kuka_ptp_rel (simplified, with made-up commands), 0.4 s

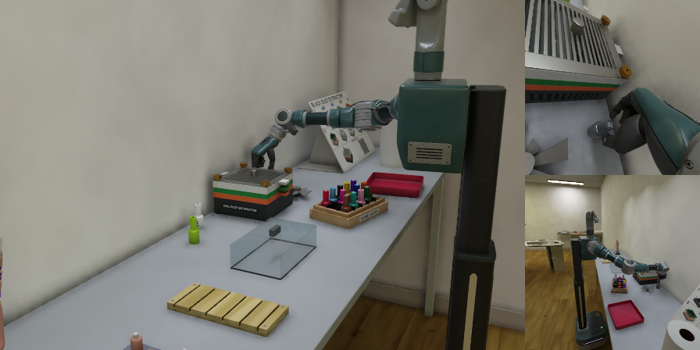R joints 62 53 -59 54 101 -62 -54, 645 -382 967, -1 0 -100, 73 68 0, 17, tips 15 24 124, 15 69 125, 6 43 74, -10 40 66, -21 39 59. Torso joints 788. Base. Camera -6 1419 1488, 33 -91 -27, -94 -34 -2

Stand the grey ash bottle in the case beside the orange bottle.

PTP_REL {A1 -0.36, A2 -0.28, A3 0.14, A4 -0.48, A5 0.03, A6 0.23, A7 -0.46}
GRIP(9.2)
SET_thumb({thumb_x 0.2, thumb_y 3.4, thumb_z 0.1})
SET_index({index_x 0.2, index_y -6.1, index_z 0.1})
